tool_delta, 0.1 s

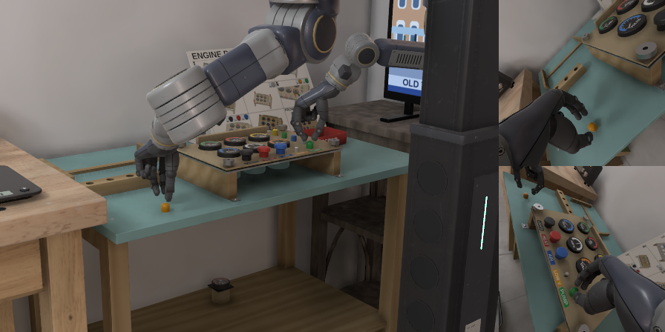R 151 394 1656, 0 100 0, -97 0 23, 8, tips 15 36 123, 23 59 125, 6 60 125, -10 40 63, -21 39 57. L -174 456 1399, 0 100 0, 45 0 -89, 30, tips 15 -24 125, 23 -70 126, 6 -69 125, -10 -40 66, -21 -39 59. Base. Camera 500, 0 27 96, 100 -1 0

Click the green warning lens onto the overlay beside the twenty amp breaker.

R501500501500500500518t500490500i500508500m500507500r500500501l500500502 L500501500t500500500i500500500m500500500r500500500l500500500 B500500500
